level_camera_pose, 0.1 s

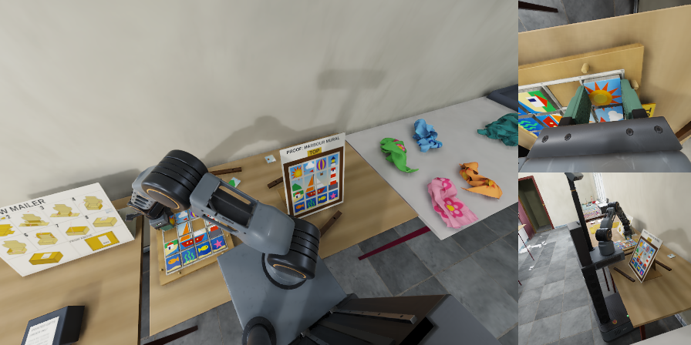R -393 717 281, 0 100 1, -40 -1 92, 48. Base. Camera 753, 0 80 60, 100 0 0
R402679320500600501460499592048 B500500500

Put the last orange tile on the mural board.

R402679320500600501460499592063
